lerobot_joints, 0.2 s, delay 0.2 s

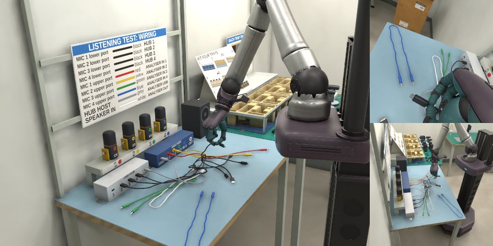R joints 53 42 23 122 45 32 -126, 373 -63 145, -12 9 -99, 62 79 0, 0, tips 18 37 107, 19 51 108, 6 45 63, -10 43 56, -22 42 51. Torso joints 776. Base. Camera 123 1210 729, 26 -90 -35, -96 -27 -4
{"j1.pos": 53.4, "j2.pos": 42.5, "j3.pos": 23.1, "j4.pos": 122.3, "j5.pos": 45.1, "j6.pos": 32.0, "j7.pos": -125.7, "grip.pos": 0, "thumb_x.pos": 17.6, "thumb_y.pos": 37.1, "thumb_z.pos": 106.6, "index_x.pos": 19.2, "index_y.pos": 51.5, "index_z.pos": 108.2, "middle_x.pos": 6.3, "middle_y.pos": 44.7, "middle_z.pos": 62.7, "ring_x.pos": -10.1, "ring_y.pos": 43.4, "ring_z.pos": 55.7, "little_x.pos": -21.9, "little_y.pos": 41.6, "little_z.pos": 51.2, "t1.pos": 775.7, "forward.pos": 0.0, "left.pos": 0.0, "turn_left.pos": 0.0}

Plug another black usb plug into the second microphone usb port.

{"j1.pos": 55.0, "j2.pos": 41.7, "j3.pos": 34.8, "j4.pos": 123.3, "j5.pos": 70.5, "j6.pos": 13.3, "j7.pos": -119.4, "grip.pos": 0, "thumb_x.pos": 19.6, "thumb_y.pos": 53.0, "thumb_z.pos": 97.1, "index_x.pos": 22.3, "index_y.pos": 36.8, "index_z.pos": 97.8, "middle_x.pos": 6.3, "middle_y.pos": 44.8, "middle_z.pos": 62.6, "ring_x.pos": -10.3, "ring_y.pos": 43.7, "ring_z.pos": 55.4, "little_x.pos": -21.2, "little_y.pos": 40.8, "little_z.pos": 51.9, "t1.pos": 775.9, "forward.pos": 0.0, "left.pos": 0.0, "turn_left.pos": 0.0}
